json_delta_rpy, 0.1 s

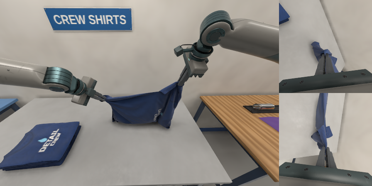R 580 -218 1234, 42 0 -91, 91 -3 42, 6. L 584 221 1121, 57 -23 -79, 73 -28 62, 4. Base. Head 0 35. Camera 143 0 1474, 82 0 -58, 0 -100 0

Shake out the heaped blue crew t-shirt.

{"right": {"position": {"x": 4.5, "y": 0.2, "z": -0.4}, "grip": 0.04}, "left": {"position": {"x": 4.7, "y": -0.1, "z": -1.0}, "grip": 0.00}, "base": {"forward": -4.4, "left": 0.0, "turn_left": 0.0}}
